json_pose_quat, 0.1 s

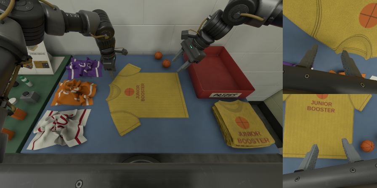R 571 -178 982, 6 45 -89, 95 25 19, 56. L 625 166 872, 0 0 -100, -100 0 0, 56. Base. Head 0 54. Camera 123 0 1359, 58 0 -81, 0 -100 0
{"right": {"position": [0.571, -0.178, 0.982], "rotation": [0.111, -0.575, -0.784, -0.204], "gripper": 0.056}, "left": {"position": [0.625, 0.166, 0.872], "rotation": [0.000, -0.707, 0.707, 0.001], "gripper": 0.056}, "base": [0.000, 0.000, 0.000], "head": [-0.001, 0.949]}

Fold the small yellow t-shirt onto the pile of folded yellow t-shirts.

{"right": {"position": [0.562, -0.200, 0.986], "rotation": [0.079, -0.623, -0.769, -0.117]}, "base": [0.000, 0.000, 0.001], "head": [-0.002, 0.949]}
